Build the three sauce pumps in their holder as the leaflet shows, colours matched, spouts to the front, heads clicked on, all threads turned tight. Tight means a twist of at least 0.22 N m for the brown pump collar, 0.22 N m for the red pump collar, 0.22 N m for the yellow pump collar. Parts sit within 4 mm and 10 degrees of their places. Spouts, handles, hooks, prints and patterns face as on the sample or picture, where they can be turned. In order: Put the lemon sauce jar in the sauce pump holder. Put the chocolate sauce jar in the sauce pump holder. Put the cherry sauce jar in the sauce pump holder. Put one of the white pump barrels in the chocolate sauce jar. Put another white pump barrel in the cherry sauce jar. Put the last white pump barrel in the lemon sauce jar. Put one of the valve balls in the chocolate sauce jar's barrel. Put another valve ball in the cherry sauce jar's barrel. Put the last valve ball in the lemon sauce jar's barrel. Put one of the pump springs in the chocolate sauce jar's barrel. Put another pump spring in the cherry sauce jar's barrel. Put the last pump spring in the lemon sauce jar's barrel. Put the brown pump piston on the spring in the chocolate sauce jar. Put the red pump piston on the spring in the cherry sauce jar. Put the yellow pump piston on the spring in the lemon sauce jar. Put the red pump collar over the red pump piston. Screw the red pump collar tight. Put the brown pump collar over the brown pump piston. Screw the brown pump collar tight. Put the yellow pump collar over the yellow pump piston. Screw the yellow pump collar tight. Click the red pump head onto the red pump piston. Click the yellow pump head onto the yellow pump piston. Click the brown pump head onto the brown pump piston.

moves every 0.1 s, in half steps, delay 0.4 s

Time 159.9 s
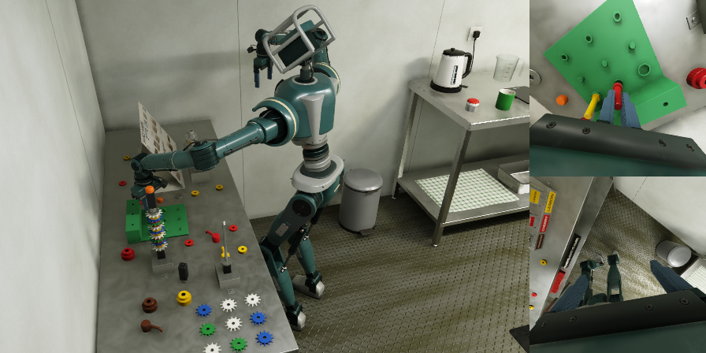C533 R498699756500600500550500587110e563658792 L386766598500600500447500415012e449687565

L533454604e475482530
L535456603e472480535
L535458603e468478544
L534460606e466480550
L534462606e467476555
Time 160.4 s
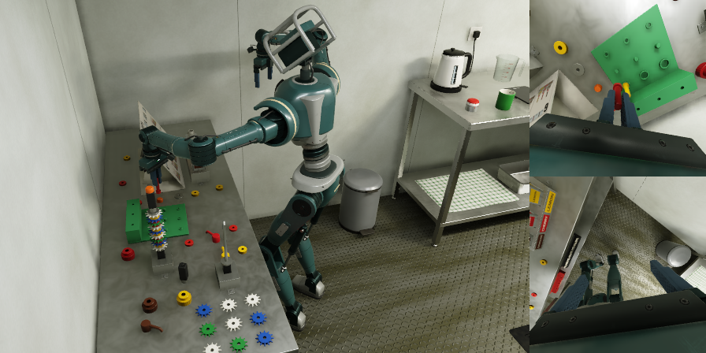C533 R498699756500600500550500587110e563658792 L393748619500600499447499415012e448683567

L536466608
L534468609
L536472608
L536474608
L536476608
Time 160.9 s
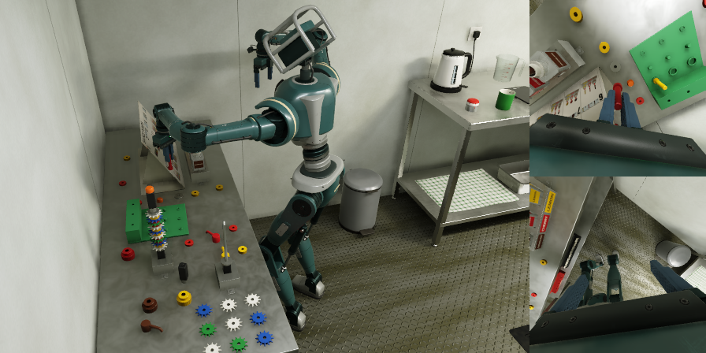C533 R498699756500600500550500587110e563658792 L402738646500600499447499415012e439678579

L535478610
L537480612e487482595
L537482609e494480597
L532496597
L526514580
